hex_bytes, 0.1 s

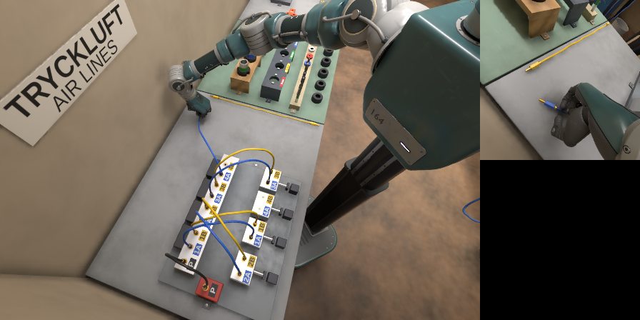R -177 796 676, -33 94 9, 94 33 0, 7, tips 18 31 107, 18 63 108, 6 43 74, -10 40 66, -22 39 59. Base. Camera 821, 1 88 48, 100 -2 0

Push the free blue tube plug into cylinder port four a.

7FE81D8217FC80E811EC8800800800800800800800800800800800800800800800800800800
